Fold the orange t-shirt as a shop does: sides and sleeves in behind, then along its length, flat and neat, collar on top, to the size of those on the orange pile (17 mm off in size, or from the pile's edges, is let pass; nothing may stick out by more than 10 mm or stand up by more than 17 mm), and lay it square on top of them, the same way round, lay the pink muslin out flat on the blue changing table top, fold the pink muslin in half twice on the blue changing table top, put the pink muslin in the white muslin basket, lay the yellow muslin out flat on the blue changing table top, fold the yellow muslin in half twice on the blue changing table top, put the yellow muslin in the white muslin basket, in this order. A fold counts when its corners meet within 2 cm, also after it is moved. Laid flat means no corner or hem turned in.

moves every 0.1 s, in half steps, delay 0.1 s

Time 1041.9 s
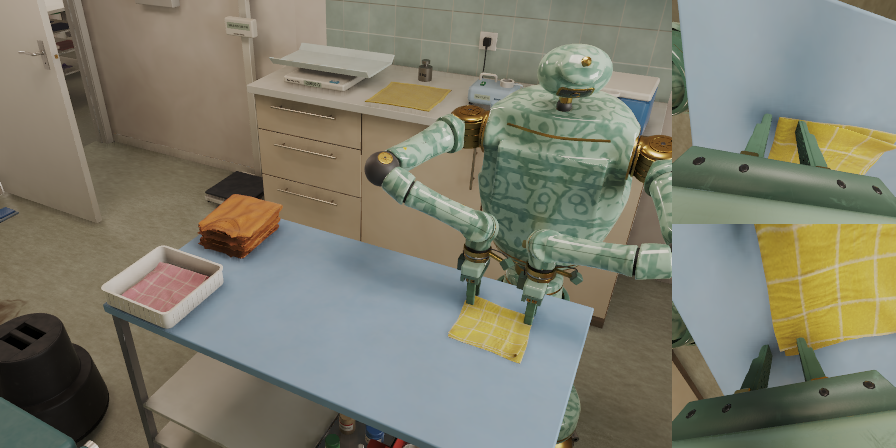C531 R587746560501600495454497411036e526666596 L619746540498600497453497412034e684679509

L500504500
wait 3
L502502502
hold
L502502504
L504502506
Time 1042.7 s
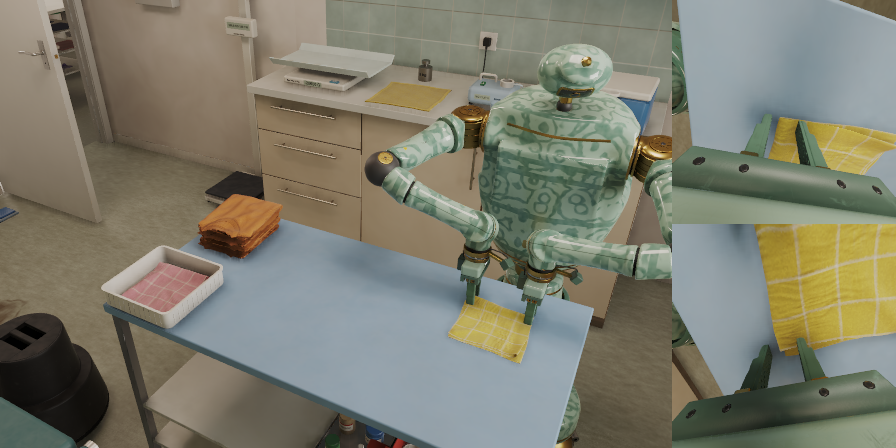C531 R587746560501600495454497411036e526666596 L619746540497600497453496412035e684679509

hold
L504504504
hold
hold
hold
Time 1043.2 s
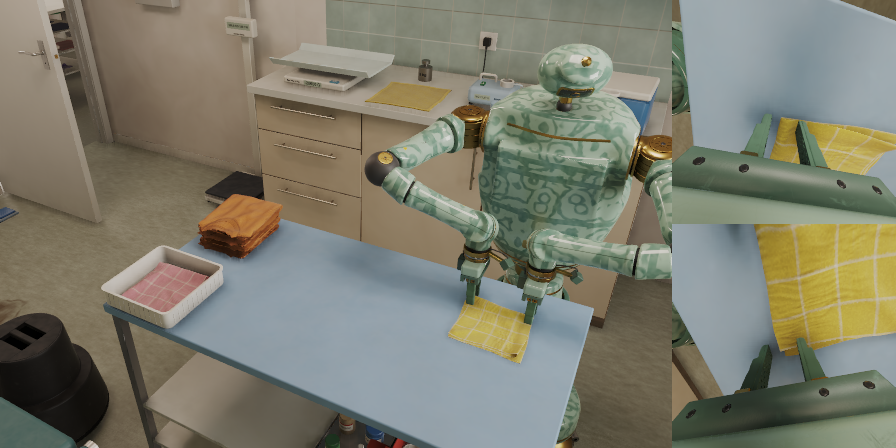C531 R587746560501600495454497411036e526666596 L619746540497600497453496412035e684679509

L502502504
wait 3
R500502500500500498496 L502504502500502500497
R500504498498500498500 L500506500
R498506498498500500496 L500506498500500500495
R498506498 L500506498
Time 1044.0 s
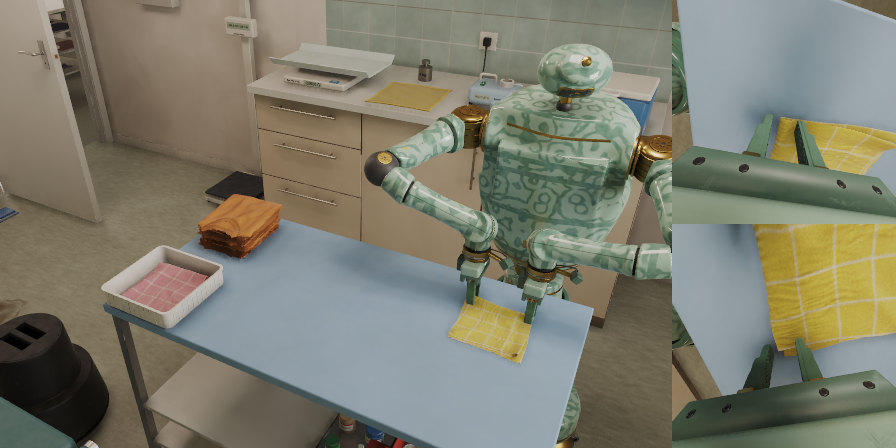C531 R586746559502600494454495411028e526667596 L619746540497600496452495412028e684679509

R498506498500500500496 L500506498500500498496
R498506496 L500508498
R498506498500500500495 L500508498500500500496
R496506496 L500508496
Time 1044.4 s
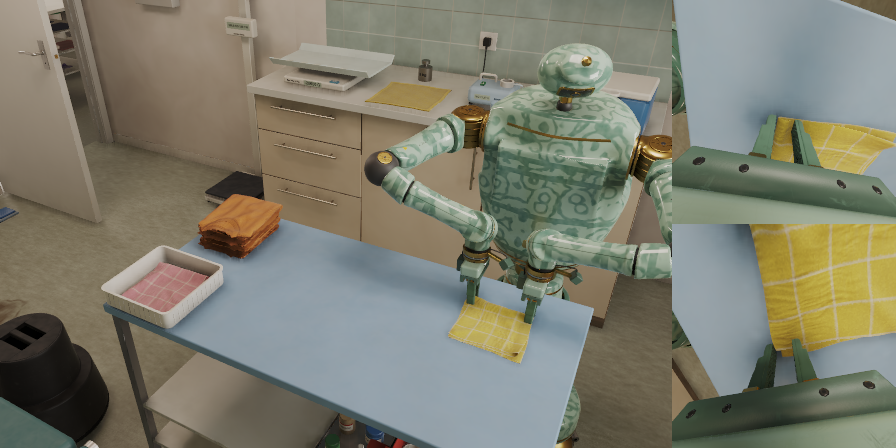C531 R586746558502600493454495411019e526666596 L619746539497600495452494412020e684679509

R498506498 L500508498500500500497
L500506498
hold
hold
L500506498502500498500
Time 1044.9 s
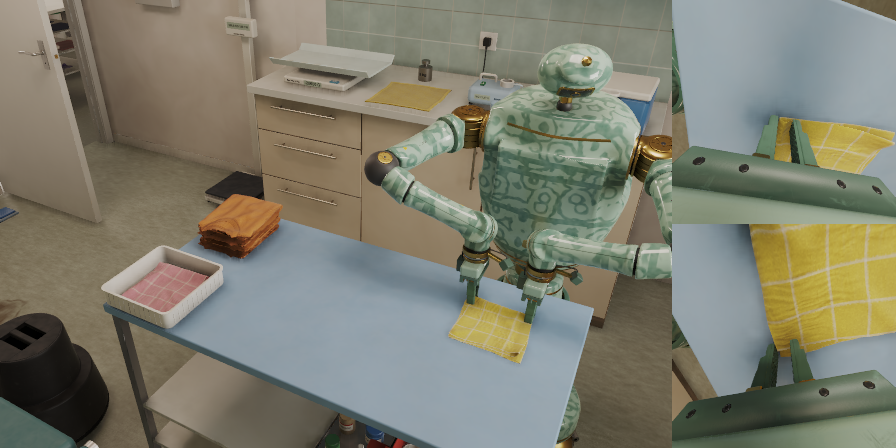C531 R586746558502600493454495411018e526666596 L619746539496600495452494412018e684679509

L500506500504500496500
L502504500506498494506
L502504500506498496500
L500504500504500498510
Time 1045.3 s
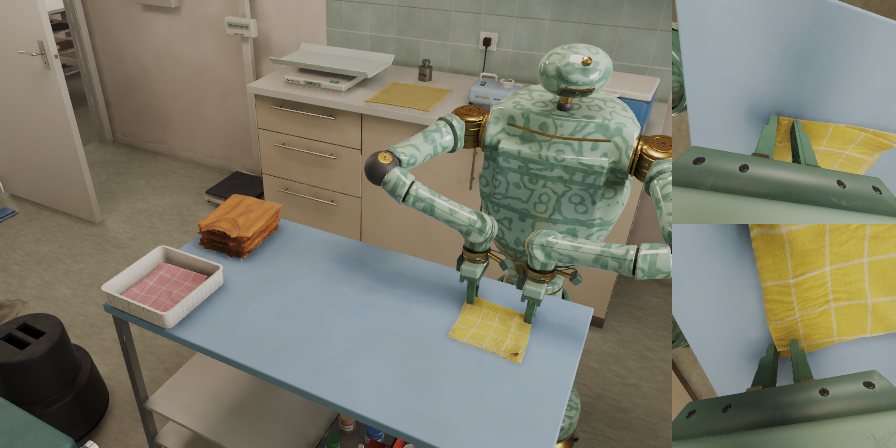C531 R586746558502600493454495411018e526666596 L619746539499600498453498412024e684679509

L498504498
L498504496500500498505
L498504494
L498504494500500500504
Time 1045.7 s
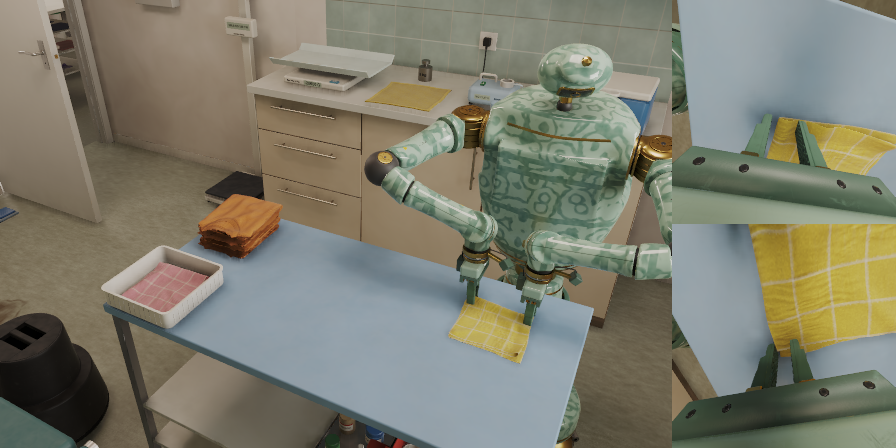C531 R586746558502600493454495411018e526666596 L619746539499600499453499412034e684679509

L498502494
L498504496
L498504496
hold
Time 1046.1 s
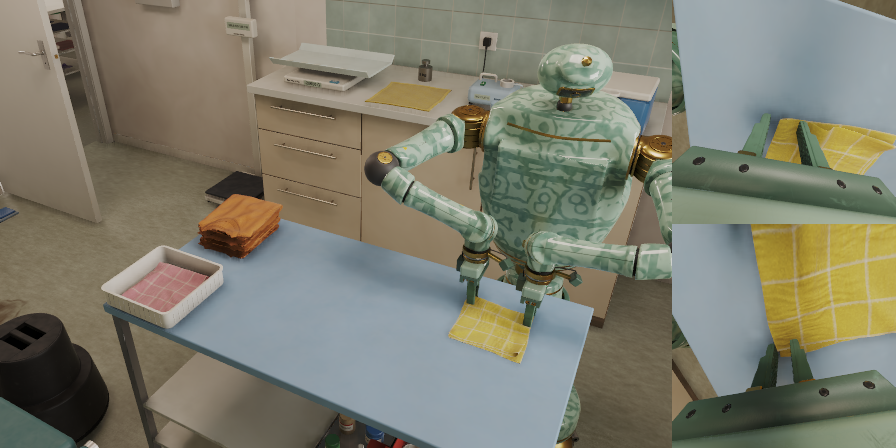C531 R586746558502600493454495411018e526666596 L618746538499600499453498412038e684679509

hold
L500504498500500500503
hold
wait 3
L498504496502500500496
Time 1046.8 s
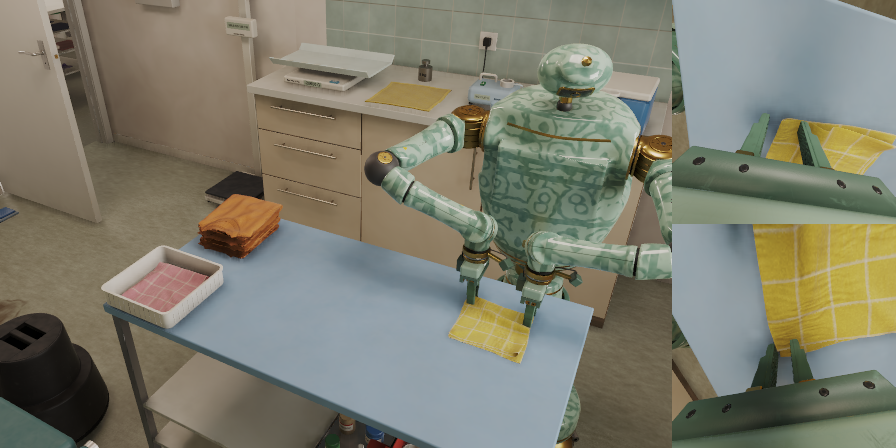C531 R586746558502600493454495411018e526666596 L618746538499600499452498412041e684679509

L496504494
L496504494500500502494
L498506494
L498506496500500502495
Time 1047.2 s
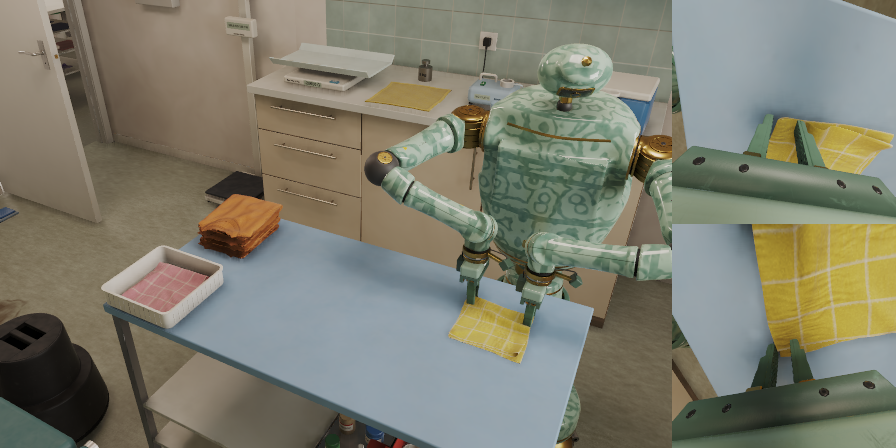C531 R586746558502600493454495411018e526666596 L618746537498600499452498412031e684679509

L496506494500500504500
L498506494500500504495
L498506494
L498506494500500500495
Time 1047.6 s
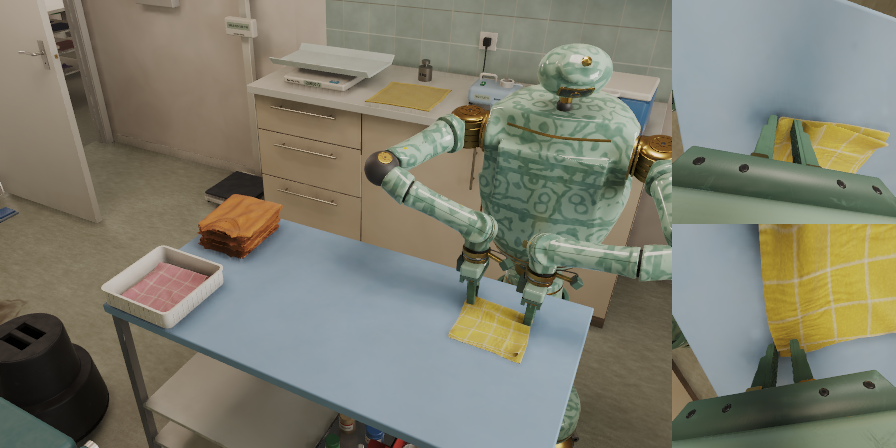C531 R586746558502600493454495411018e526666596 L617746536495600498452496412021e685679509

L496506492498500500500
hold
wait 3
R500504500502500500505
R500502504502500498514
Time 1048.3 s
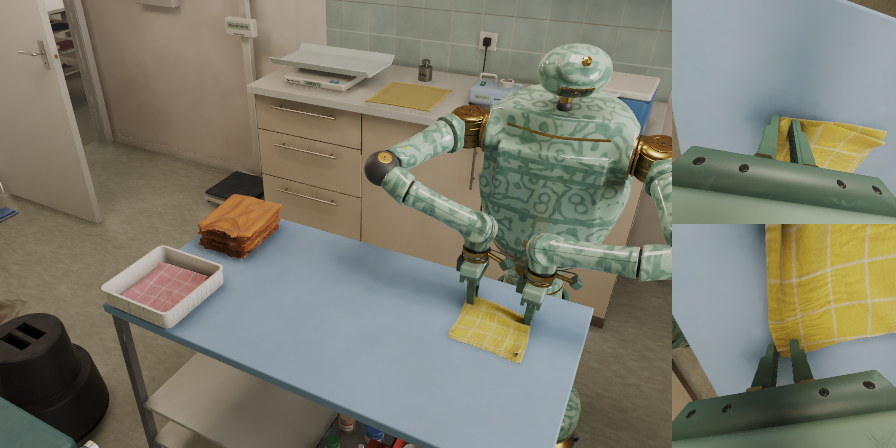C531 R586746558502600493454495411018e526666596 L617746535495600497452495412016e685679509

R502498506
R504492508502500498506
R506486504502500498500
R504484498500500496500
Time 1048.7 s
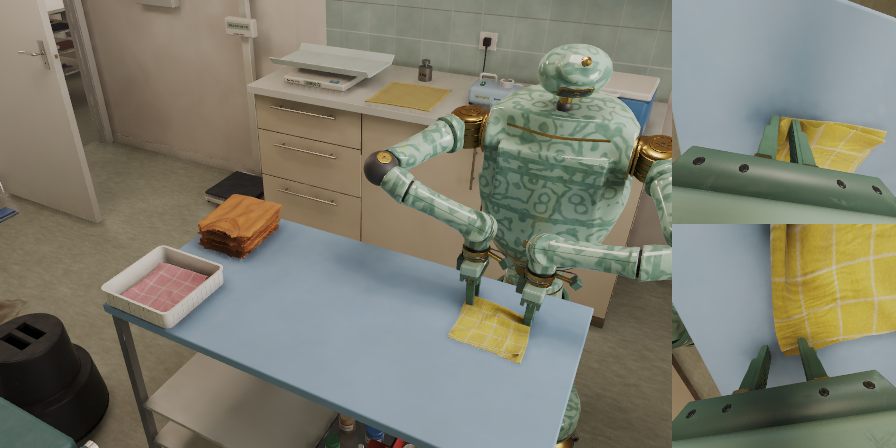C531 R586745559503600494454496411038e525666596 L617746535495600498452495412016e685679509

R504490494 L500506498
R504498492500500496500
R504506492
R500510496
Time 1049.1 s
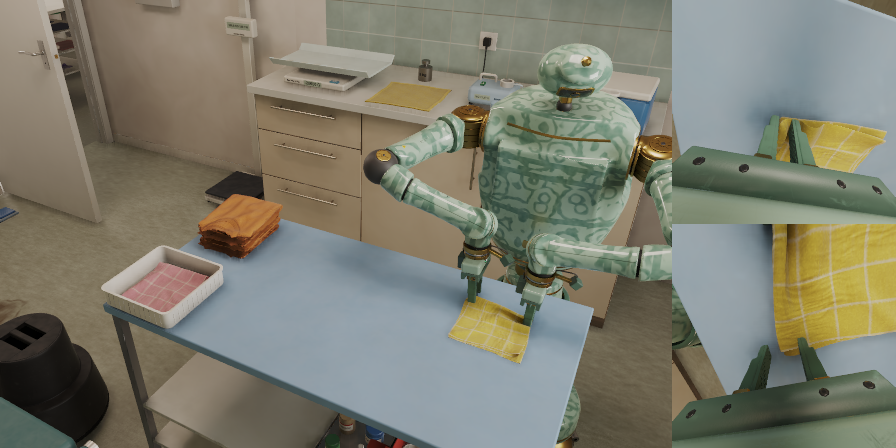C531 R587743558505600494454497411038e525666597 L617746535495600498452495412016e685679509

R500512498
R500510500
R500508500
hold
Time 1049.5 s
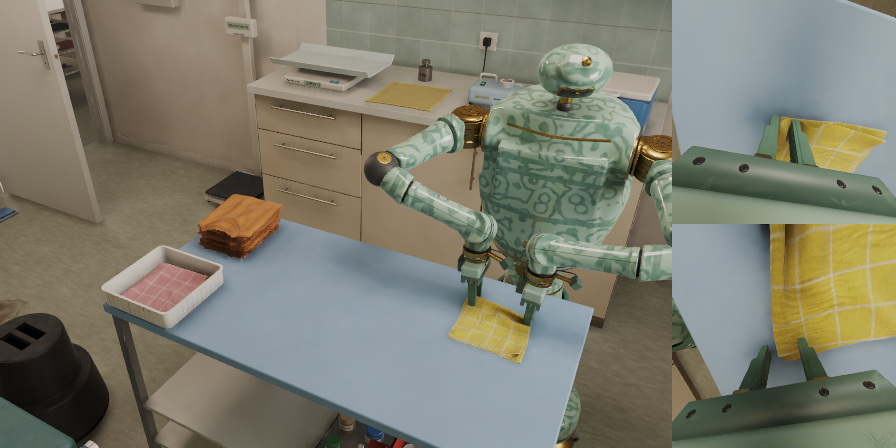C531 R588745558506600494454498411038e526667597 L617746535495600498452495412016e685679509

hold
hold
R500502500
R500504500
hold
R500504500
R500506500
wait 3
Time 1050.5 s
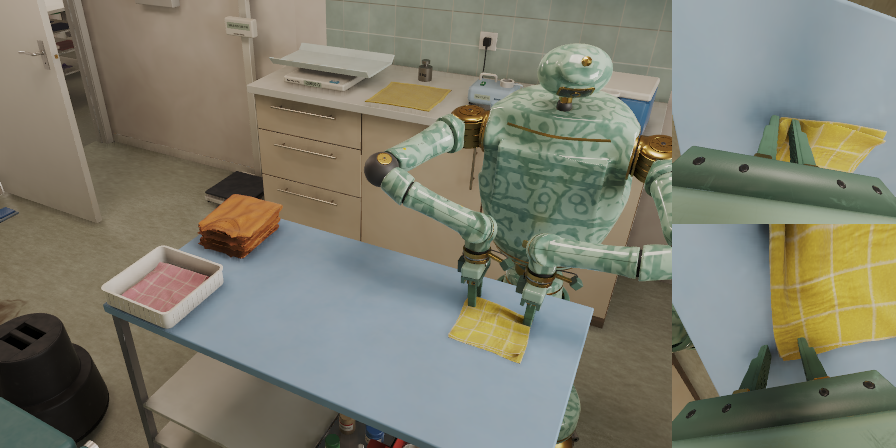C531 R587746558505600494454497411038e526667596 L617746535495600497452495412016e685679509

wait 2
R500506498500500500496 L500506498500498500497
R498506496 L500506496500498500496
R496506496500502500494
R496504494 L498506496
R496506496502500500495
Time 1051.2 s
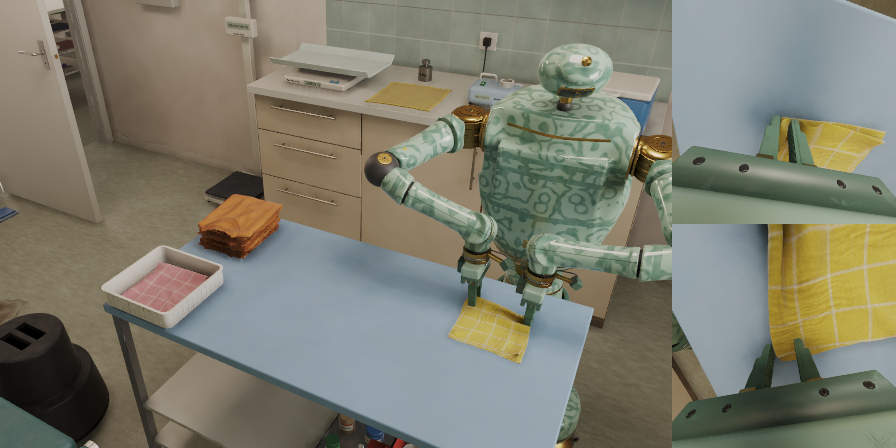C531 R587746557505600493454496411029e526667596 L617746535495600497453495412013e685679509

R496506494500500500500 L498506496
R496506494500500500495 L500506496500500500497
R496504494 L500506496500500500506
R496506494500500500495 L498506496500500500505
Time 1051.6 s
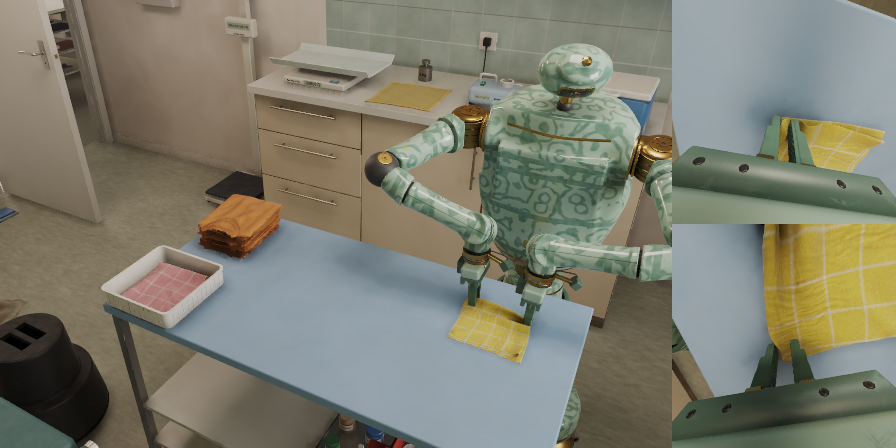C531 R587746556504600493454496411019e526667596 L616746535495600497453495412013e685679509

R496506494 L498508494
hold
R498506496 L500506496
hold
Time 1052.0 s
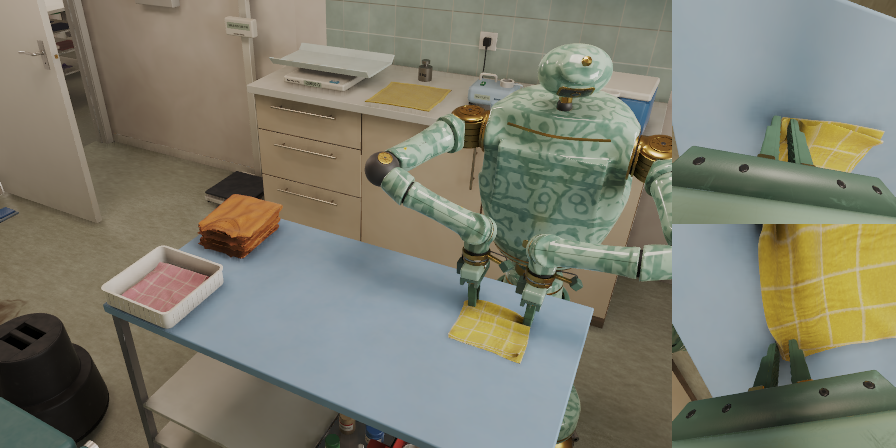C531 R586746555504600493454495411015e526667596 L616746535495600498453495412011e685679509

hold
hold
R496504496498500500496
R496506494
hold
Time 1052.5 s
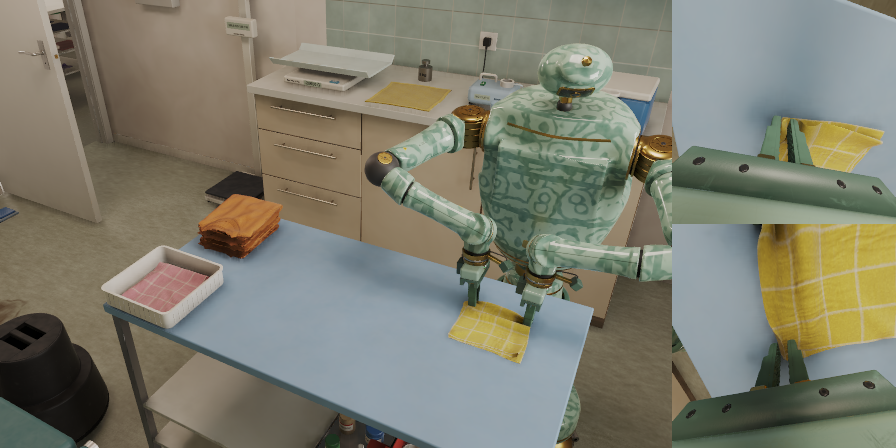C531 R586746555504600492454495411012e526667596 L616746534494600498453495412011e685679509

hold
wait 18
R498502498500502500497 L500504498
R498500498500502500494 L500502498500498500492
L502502500
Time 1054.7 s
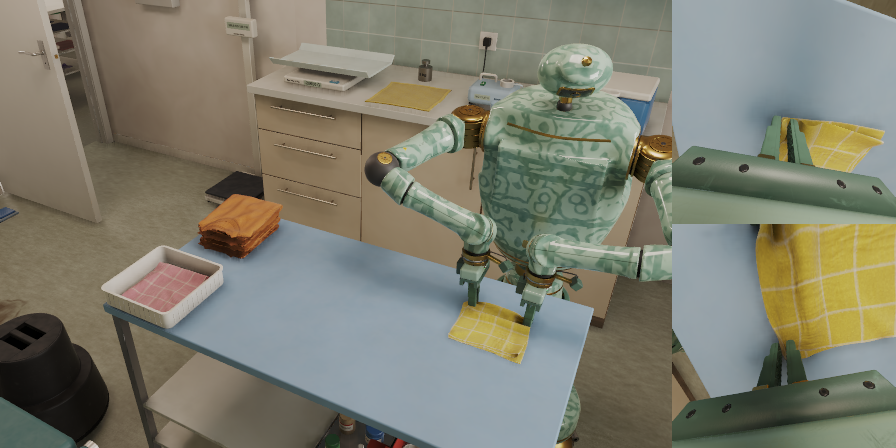C531 R586746555504600492453495412002e526667596 L616746534495600498453495412011e685679509

R500500502500500500495 L502502502
R502500504 L502508502
L504508504
hold
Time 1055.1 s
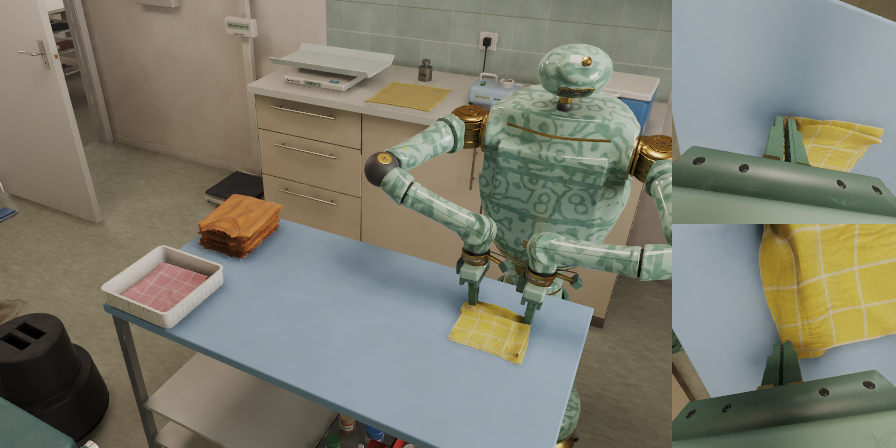C531 R586746555504600492453495412002e526667596 L616745535494600497454495412005e686679509

R500500502
hold
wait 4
R502500504500500500511
R506498508500500500524 L504506504
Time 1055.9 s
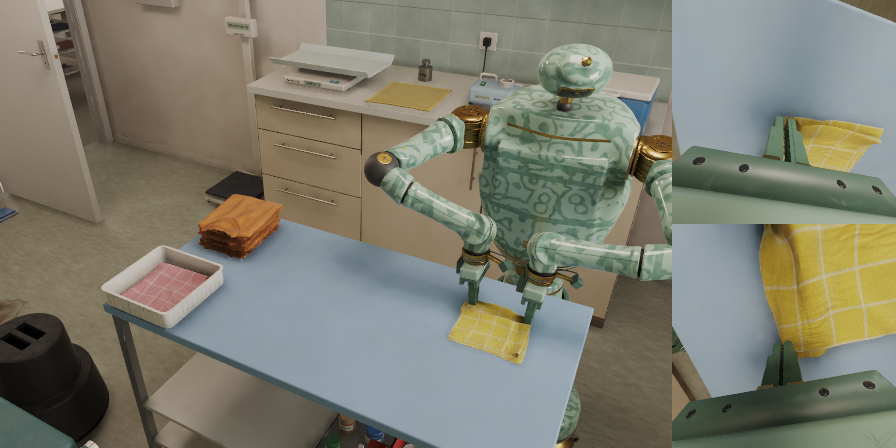C531 R586746555504600492453495412002e526667596 L616745535494600497454494412005e686679509

R506498512 L504504504
R506498512500500500510 L502504504
R506496512 L502502504
R506492510
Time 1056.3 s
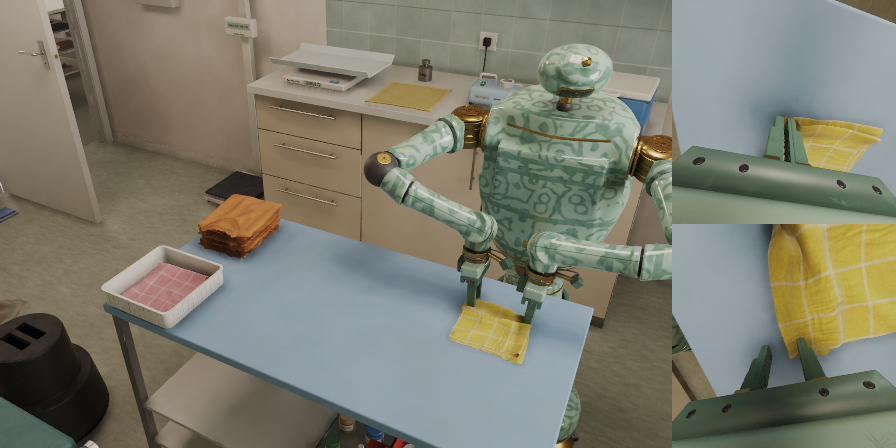C531 R587745557504600492453495412036e526667597 L616745535494600497454494412004e686679509

R502484506502498500500
R496478504506498502500
R486480502508498504500
R478486502508500504503
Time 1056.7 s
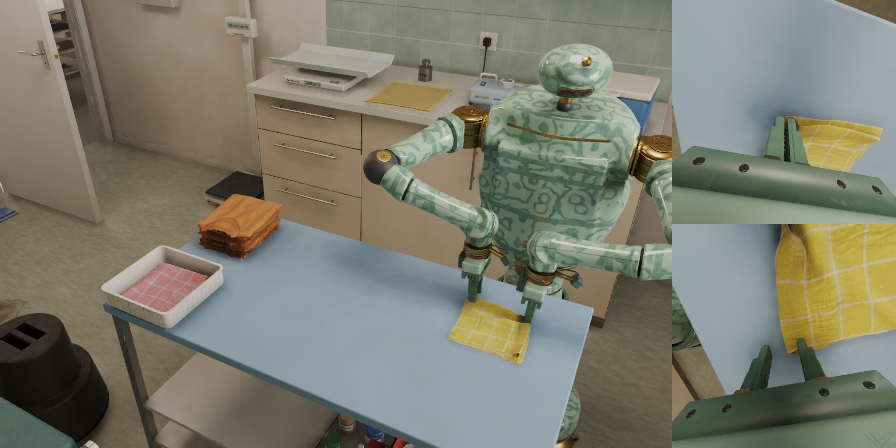C531 R587742559503600494454497411036e525664596 L616744535494600497454494412004e686678509

R476496500506500504500
R480504498506500504500
R488506500
R496506500
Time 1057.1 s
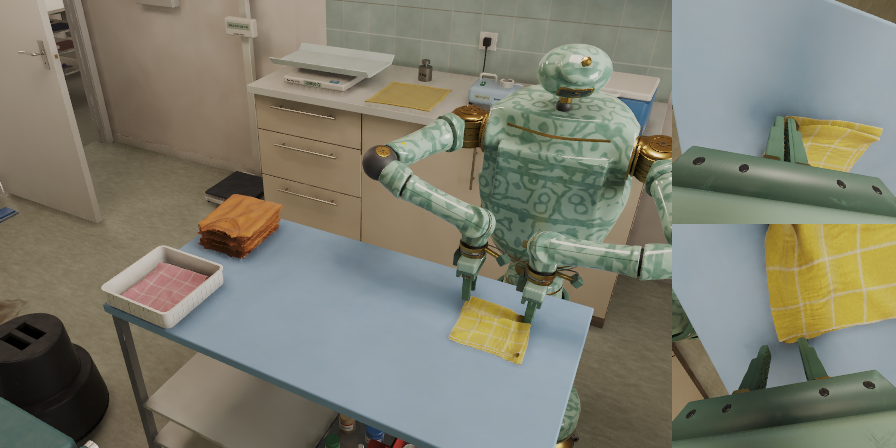C531 R583741558501600499454499411039e525663597 L616744535494600497454494412004e686678509

hold
hold
R500500500
hold
R500500502500500502493
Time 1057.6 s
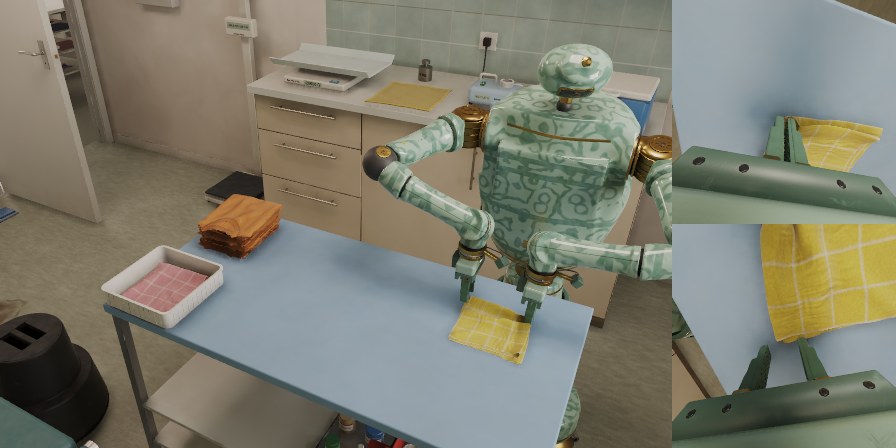C531 R582742558500600499454500411039e525663597 L616744535494600497454495412004e686678509

R502502506502496502500
R504504510504494502500
R504506510504494502500
R504508508
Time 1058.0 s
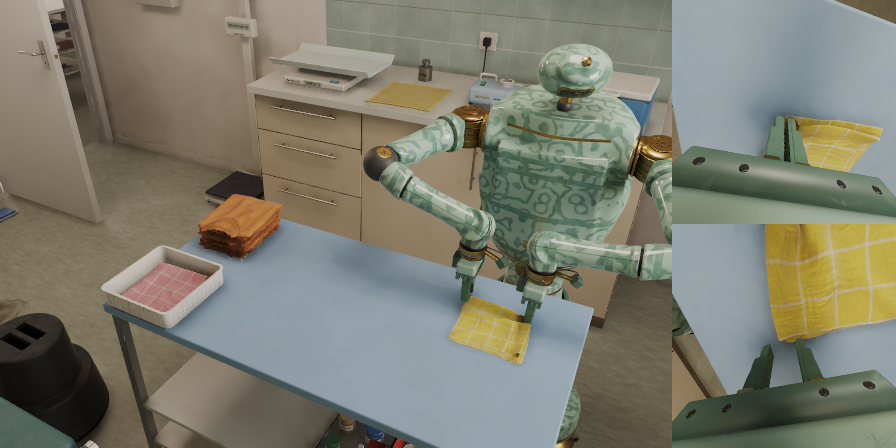C531 R582743560499600501457501410032e526663596 L616744535494600497454495412004e686678509

R502510506
R500510504
R500508500
hold
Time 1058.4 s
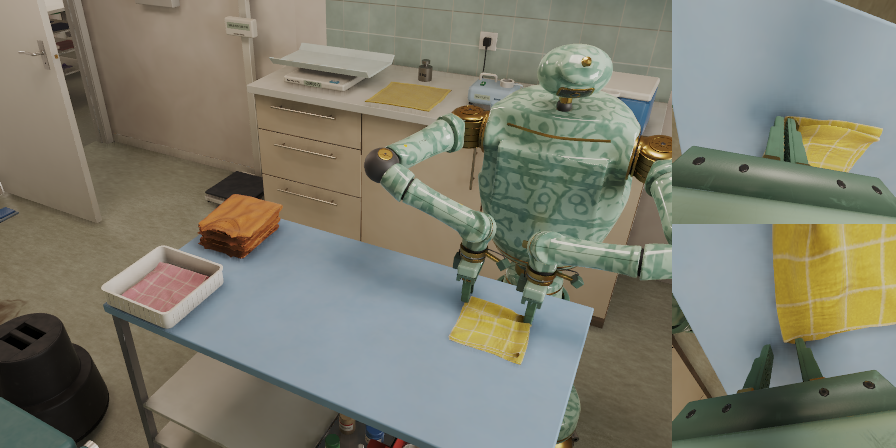C531 R583745561499600502458501409032e526664596 L616744535494600497454495412004e686678509

R500502500
hold
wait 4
R502502500
hold
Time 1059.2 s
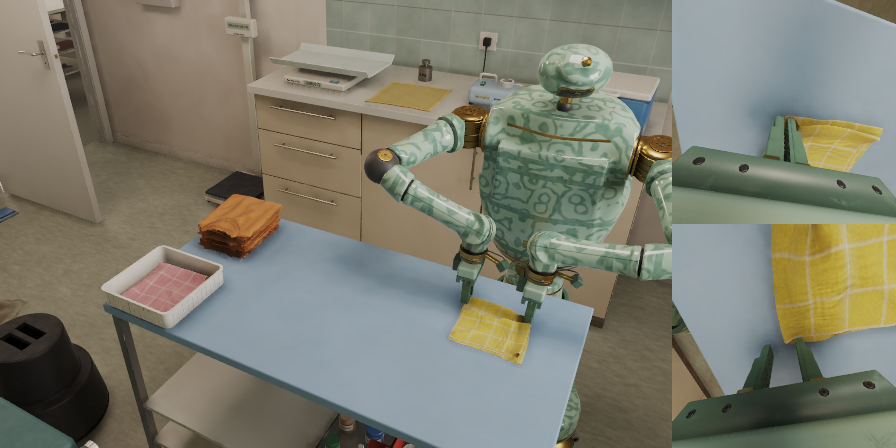C531 R583746561499600502458501409032e526664596 L616744535494600497454495412004e686678509

R500502502
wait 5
R500502500
R500502498
R498502496
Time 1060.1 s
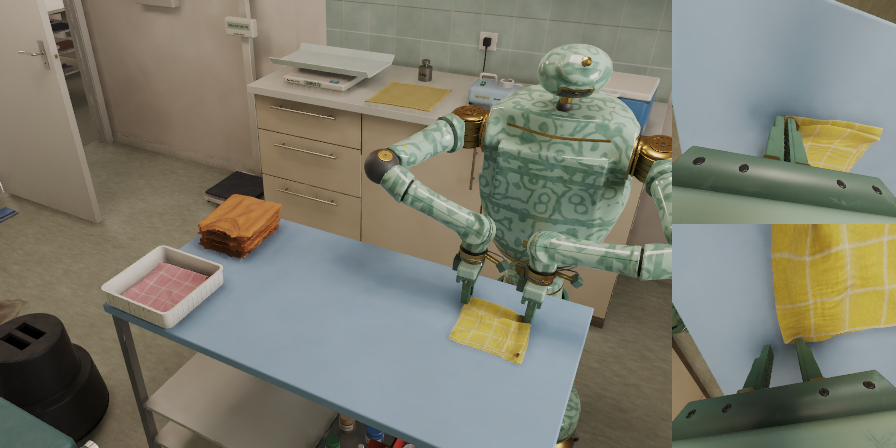C531 R583746560499600501458501409032e526665596 L616744535494600497454494412004e686678509

R496502494
R496502494
R496502494
R496502494
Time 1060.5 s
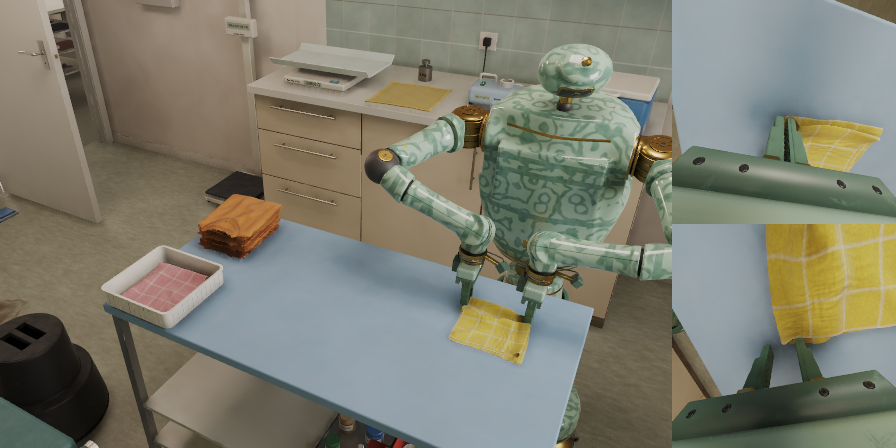C531 R582746559499600501458501409032e526664596 L616744535494600497454494412004e686678509

R496502494
hold
hold
hold
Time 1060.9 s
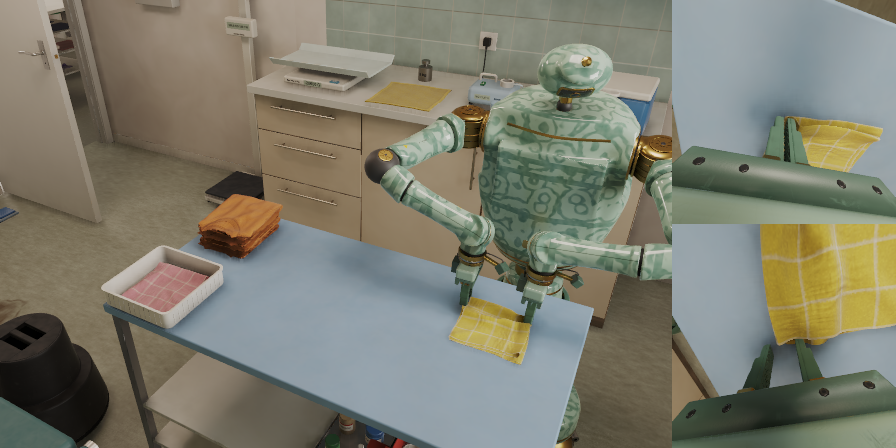C531 R582746558499600501458501409032e526664595 L616744535494600497454494412004e686678509

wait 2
R502502502
R502500504
R504502508
R506502510
R506502512
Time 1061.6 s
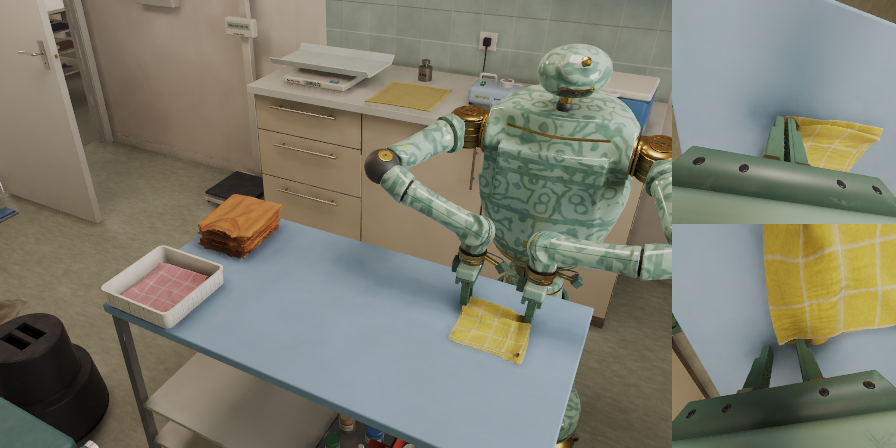C531 R582746559499600501458500409032e526664595 L616744535494600497454495412004e686678509

R506502512
R504502510
R504502508
R504502506
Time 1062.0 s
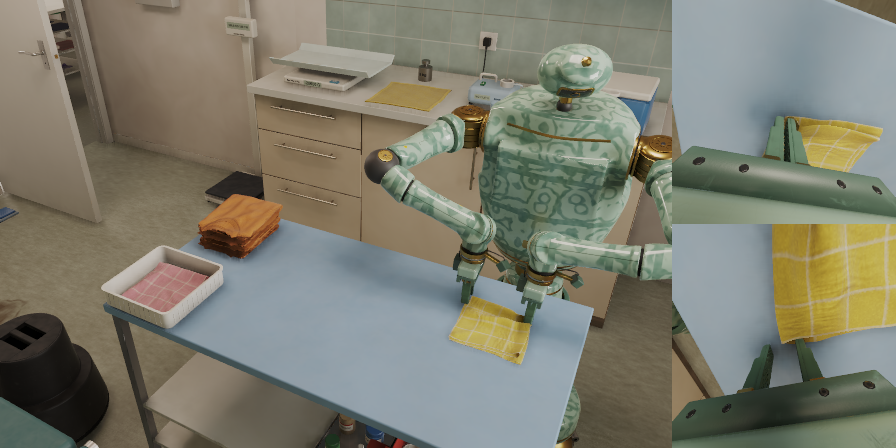C531 R583746561499600501458500409032e526665596 L616744535494600497454495412004e686678509

R502502506
hold
hold
hold
R500496502502500500503
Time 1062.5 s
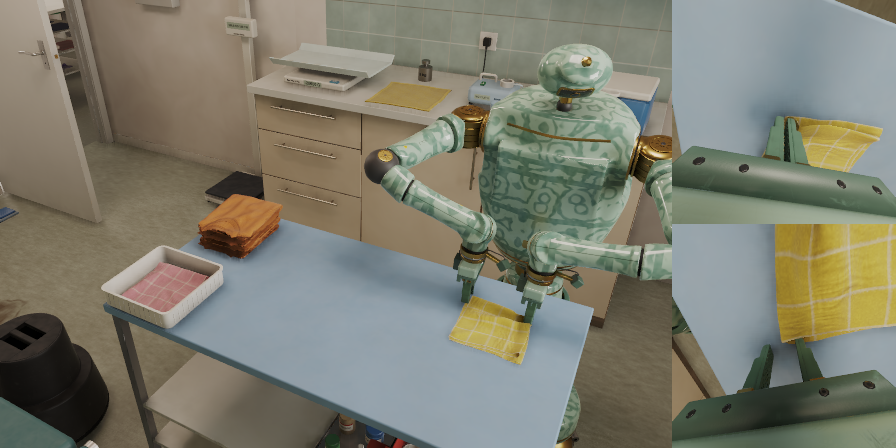C531 R583746561499600501458500409032e526665596 L616744535494600497454495412004e686678509

R502490502502500500510
R502482498
R502476496500500500508
R502476490498502496500
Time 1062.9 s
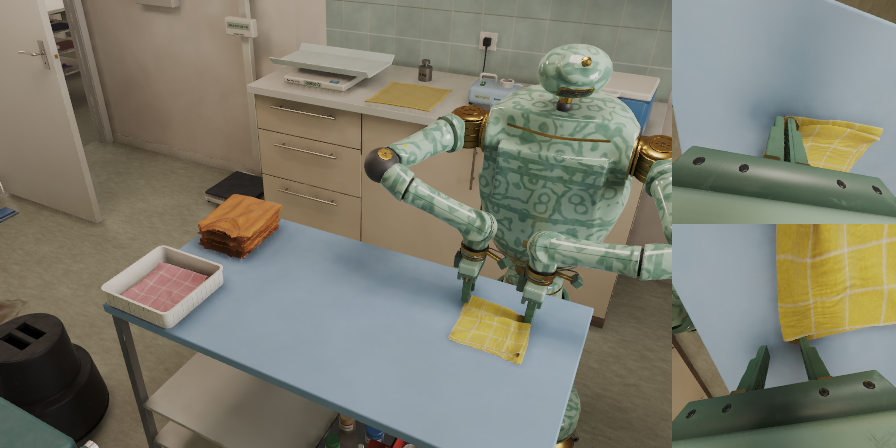C531 R583743561499600502458501409050e526664596 L616744535494600497454495412004e686678509

R506482486494506494504
R508492482492506496500
R510502484494504496500
R508512490
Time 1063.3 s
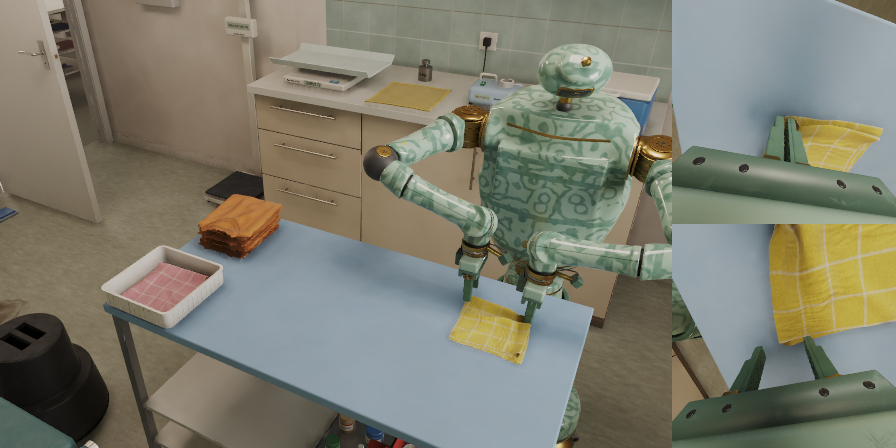C531 R585740558502600498455499411054e525662596 L616744535494600497454495412004e686678509

R506518496
R502518498
R500516500
R500512500
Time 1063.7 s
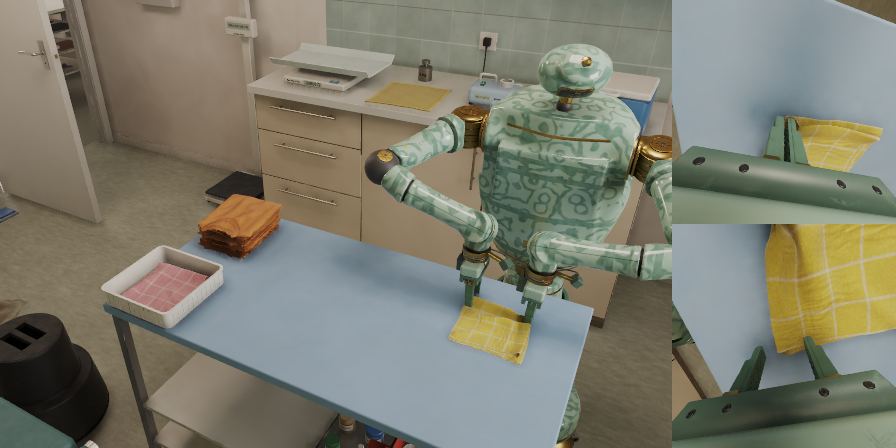C531 R586744557503600497454499411054e526665595 L616744535494600497454495412004e686678509

R500508500
hold
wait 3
R500502502
R500504502
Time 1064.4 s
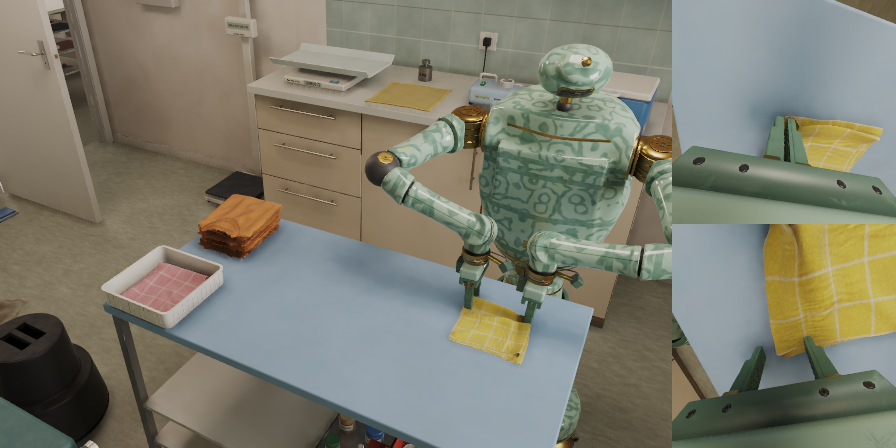C531 R586745557503600497454499411054e526666595 L616744535494600497454495412004e686678509

R502506500
R502506500
hold
hold
hold
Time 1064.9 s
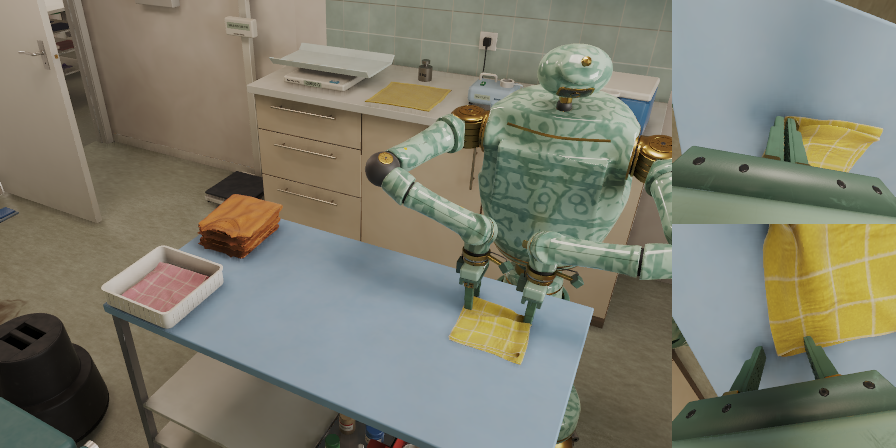C531 R586746557502600496454498411054e526666595 L616744535494600497454494412004e686678509

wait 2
R500506500500500500495
R498506498
R498506496502500498494
R496504494
